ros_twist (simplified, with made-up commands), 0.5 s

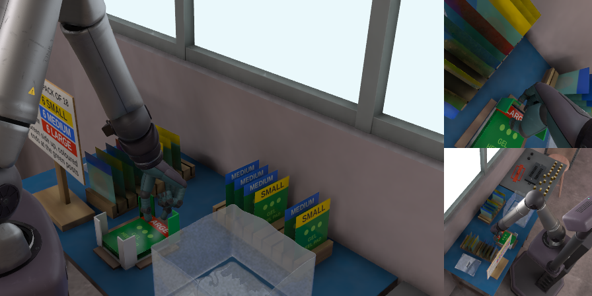R 387 173 37, -29 -20 -94, 92 22 -33, 15, tips 15 26 124, 15 68 125, 7 44 74, -10 40 66, -21 39 59. Base. Camera 51 -711 707, 43 77 -48, 87 -49 1

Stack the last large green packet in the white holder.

twist: {linear: {x: 0.018, y: 0.022, z: 0.084}, angular: {x: 0.07, y: 0.06, z: 0.52}}
gripper: {position: 0.014}
thumb: {thumb_x: 0.000, thumb_y: 0.000, thumb_z: 0.000}
index: {index_x: 0.000, index_y: 0.000, index_z: 0.000}
middle: {middle_x: 0.000, middle_y: 0.000, middle_z: 0.000}
ring: {ring_x: 0.000, ring_y: 0.000, ring_z: 0.000}
little: {little_x: 0.000, little_y: 0.000, little_z: 0.000}
cmd_vel: {linear: {x: 0.000, y: 0.000}, angular: {z: 0.000}}
